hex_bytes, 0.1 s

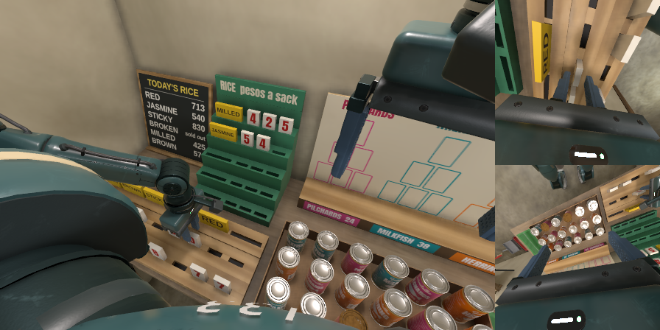R 144 153 133, 0 100 0, -83 0 56, 110. L -150 539 321, 0 100 0, -42 0 -91, 28. Base. Head 34 43. Camera 624, 0 68 73, 100 0 0

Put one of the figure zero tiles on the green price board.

8008008008008008000008018008567F48067F1BEA800800800800800
